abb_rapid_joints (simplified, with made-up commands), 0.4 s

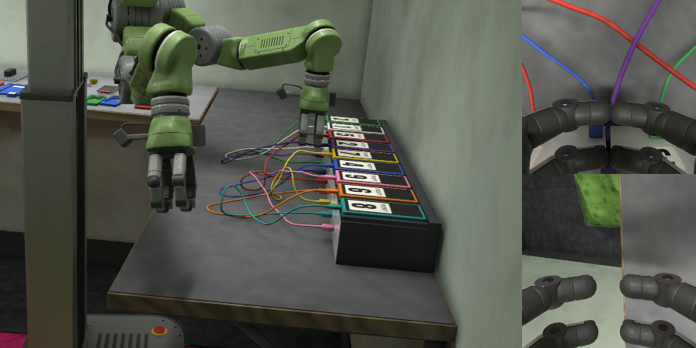R joints 80 -21 62 75 144 112 -16, 160 -659 127, 7 -40 -91, 20 90 -38, 15, tips 18 -16 131, 18 15 130, -18 15 130, -18 -16 130. L joints -36 15 39 53 128 137 64, 483 -97 85, -1 2 -100, 17 98 2, 0, tips 18 8 131, 18 -6 131, -18 -8 131, -18 8 131. Torso joints 747. Base. Camera 144 -1638 523, 14 94 -31, 99 -12 8
T_ROB_R: MoveAbsJ [80.3,-21.5,62.0,75.5,143.6,112.3,-16.3], v10, fine, tool0;
T_ROB_R: g_MoveTo 14.8;
T_ROB_R: Set_thumb [18.4,-15.5,130.8];
T_ROB_R: Set_index [18.4,15.3,130.3];
T_ROB_R: Set_middle [-18.4,15.3,130.2];
T_ROB_R: Set_ring [-18.4,-16.0,130.3];
T_ROB_L: MoveAbsJ [-36.3,14.6,39.3,52.6,127.7,137.0,64.4], v10, fine, tool0;
T_ROB_L: g_MoveTo 0.0;
T_ROB_L: Set_thumb [18.1,7.7,131.1];
T_ROB_L: Set_index [18.4,-6.1,131.1];
T_ROB_L: Set_middle [-18.4,-7.5,131.0];
T_ROB_L: Set_ring [-18.4,7.7,131.0];
Set_torso [747.2];
Set_base [0.0,0.0,0.0];

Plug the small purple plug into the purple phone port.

T_ROB_R: MoveAbsJ [80.1,-21.3,61.9,75.3,143.5,112.2,-16.1], v10, fine, tool0;
T_ROB_R: Set_thumb [18.4,-15.4,130.8];
T_ROB_R: Set_index [18.4,15.2,130.4];
T_ROB_R: Set_middle [-18.4,15.2,130.3];
T_ROB_R: Set_ring [-18.4,-16.8,130.4];
T_ROB_L: MoveAbsJ [-35.7,17.2,37.6,51.2,128.6,135.6,64.9], v30, fine, tool0;
T_ROB_L: g_MoveTo 0.5;
T_ROB_L: Set_thumb [18.1,1.2,127.1];
T_ROB_L: Set_index [18.4,4.5,124.6];
T_ROB_L: Set_middle [-18.4,3.0,124.5];
T_ROB_L: Set_ring [-18.4,-2.7,124.6];
